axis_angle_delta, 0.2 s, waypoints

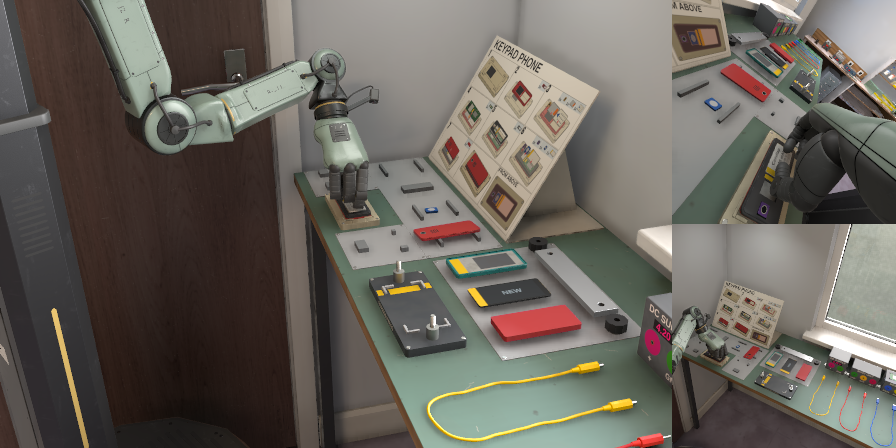R 462 -148 25, 0 0 -100, -45 -89 0, 7, tips 22 37 128, 23 76 131, 7 52 89, -13 48 79. Camera -404 -1189 667, 55 70 -45, 77 -64 -4

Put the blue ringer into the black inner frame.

position: 0.0 0.0 0.7; rotation: 0.00 0.00 1.00 0.5; gripper: 1.3; thumb: 0.0 -0.4 0.0; index: 0.0 0.3 0.0; middle: 0.0 0.0 0.0; ring: 0.0 0.0 0.0
